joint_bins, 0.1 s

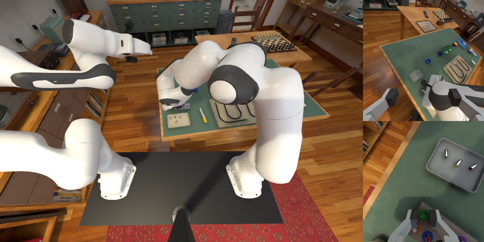R joints 54 34 0 110 128 -11 66, 488 51 31, 41 30 -86, 59 -81 0, 17. L joints 74 -51 -59 151 -58 13 -143, 510 184 383, 61 -58 -55, -49 -81 32, 80. Camera -94 -1 701, 54 -1 -84, -1 -100 0

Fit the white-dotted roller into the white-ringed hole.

125 126 132 128 127 126 127 69 128 128 128 128 128 128 128 255
